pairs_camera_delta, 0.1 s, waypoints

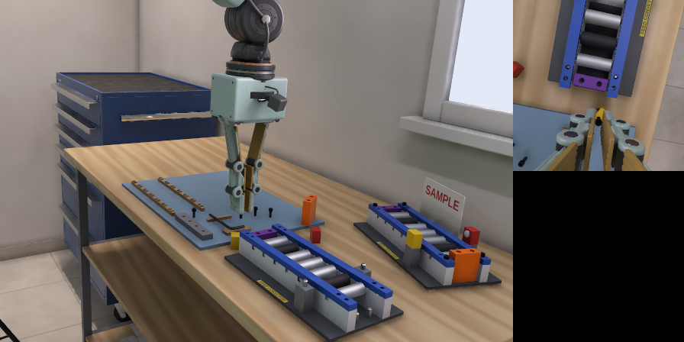R -28 57 991, -7 96 27, -80 11 -59, 8. Base. Camera 429, 6 -96 -27

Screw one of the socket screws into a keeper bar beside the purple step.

position x=+25 y=-4 z=-4 rotation rx=+1.3 ry=-19.1 rz=-6.0 grip=-8 | base forward=+0 left=+0 turn_left=+0.0
